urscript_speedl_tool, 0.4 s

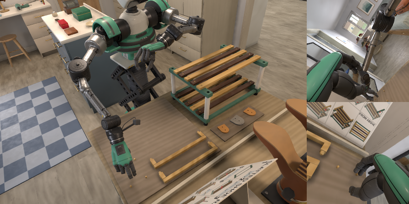R -183 778 482, 5 99 -9, 33 -10 -94, 35, tips 15 22 125, 24 72 126, 7 72 126, -10 40 66, -21 40 59. L -101 490 823, -34 79 -50, 80 52 29, 34, tips 15 -22 125, 24 -71 126, 7 -71 125, -10 -40 66, -22 -39 60. Base. Camera 839, -7 65 76, 99 11 0

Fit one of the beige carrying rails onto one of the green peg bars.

speedl(in_tool([0.000, 0.000, 0.000, 0.00, 0.00, 0.00]), a=5) # right
rq_move(163) # right
set_thumb([0.000, 0.000, 0.000]) # right
set_index([0.000, 0.000, 0.000]) # right
set_middle([0.000, 0.000, 0.000]) # right
set_ring([0.000, 0.000, 0.000]) # right
set_little([0.000, 0.000, 0.000]) # right
speedl(in_tool([0.000, 0.000, 0.000, 0.00, 0.00, 0.00]), a=5) # left
rq_move(165) # left
set_thumb([0.000, 0.000, 0.000]) # left
set_index([0.000, 0.000, 0.000]) # left
set_middle([0.000, 0.000, 0.000]) # left
set_ring([0.000, 0.000, 0.000]) # left
set_little([0.000, 0.000, 0.000]) # left
set_base([0.082, 0.043, 0.445])
